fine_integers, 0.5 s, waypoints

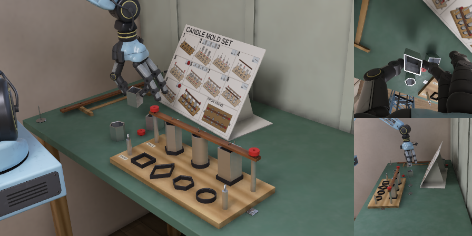R 613 347 118, 3 -1 -100, 55 -84 3, 37, tips 0 -32 175, 30 98 175, 0 29 177, -30 98 175. Base. Camera -111 -983 719, 50 75 -43, 82 -57 -5
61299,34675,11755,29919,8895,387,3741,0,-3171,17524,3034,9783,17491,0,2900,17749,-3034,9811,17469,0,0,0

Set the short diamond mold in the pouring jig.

56825,22377,19612,31003,3326,212,2326,0,-1060,16860,3034,9483,17591,0,-298,16547,-3034,9468,17610,19,-1,0
